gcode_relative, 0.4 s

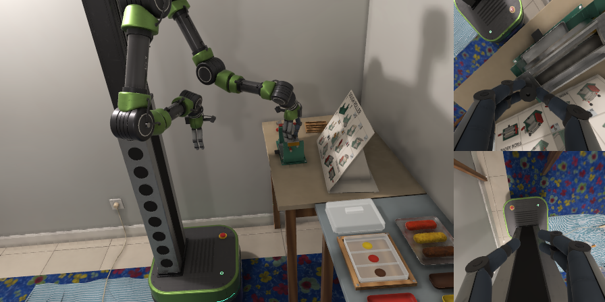R 145 -16 962, -1 -4 -100, 0 -100 4, 28, tips 0 -23 146, 12 22 147, -12 22 147. L 555 18 938, -1 -1 -100, 69 73 -1, 16, tips 0 17 145, 12 -15 146, -12 -18 147. Base. Camera 362 -1309 1659, -7 86 -50, 99 1 -12

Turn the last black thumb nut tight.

T1 G91 G1 X0.0 Y0.0 Z0.0 A0.0 B0.0 C0.0 S28.7
T2 G91 G1 X0.2 Y-1.2 Z0.0 A0.3 B-0.2 C-42.2 S1.2
